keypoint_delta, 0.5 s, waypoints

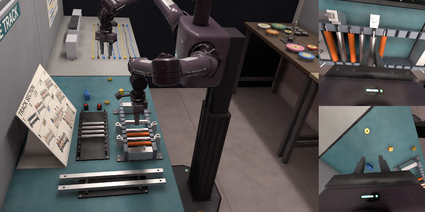R -244 679 1594, 0 100 0, 94 0 -35, 40. L -39 817 1145, 0 100 0, -17 0 99, 17. Base. Camera 898, 4 53 84, 100 -8 0

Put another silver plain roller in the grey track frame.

R501500500499500500499500500 L502519501496501513501500483 B500500500
